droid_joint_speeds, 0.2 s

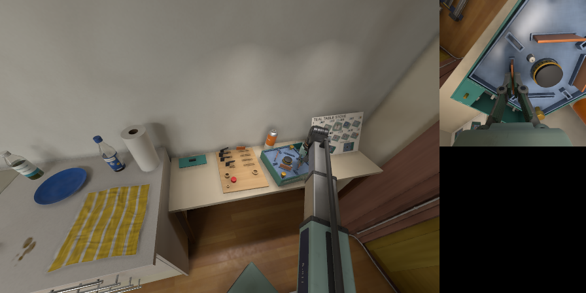R joints -24 93 160 160 0 -93 6, 758 321 93, -1 0 -100, -31 95 1, 3. Torso joints 596. Base. Camera 10 230 789, 48 53 -70, 74 -67 0

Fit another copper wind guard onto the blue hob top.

[0.00, 0.00, 0.000, 0.000, 0.00, 0.00, 0.00, 0.81, 0.000, 0.000, 0.000, 0.00]
